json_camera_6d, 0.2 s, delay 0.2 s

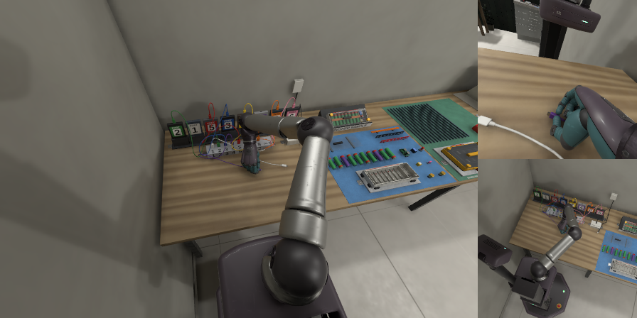R 91 52 913, 33 64 69, -26 76 -59, 0, tips 17 37 107, 19 54 106, 7 44 75, -10 40 66, -22 39 59. Base. Camera 760, 0 -61 -79
{"arm": {"position": [0.091, 0.052, 0.913], "rotation": [0.909, -0.019, -0.417, -0.255, 0.764, -0.592], "gripper": 0.000, "thumb": [0.017, 0.037, 0.107], "index": [0.019, 0.054, 0.106], "middle": [0.007, 0.044, 0.075], "ring": [-0.010, 0.040, 0.066], "little": [-0.022, 0.039, 0.059]}, "base": [0.000, 0.000, 0.000]}

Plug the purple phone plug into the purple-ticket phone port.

{"arm": {"position": [0.089, 0.061, 0.912], "rotation": [0.909, -0.019, -0.417, -0.256, 0.764, -0.592], "gripper": 0.000, "thumb": [0.017, 0.039, 0.106], "index": [0.018, 0.057, 0.109], "middle": [0.006, 0.044, 0.075], "ring": [-0.010, 0.040, 0.066], "little": [-0.021, 0.040, 0.059]}, "base": [0.000, 0.000, 0.000]}
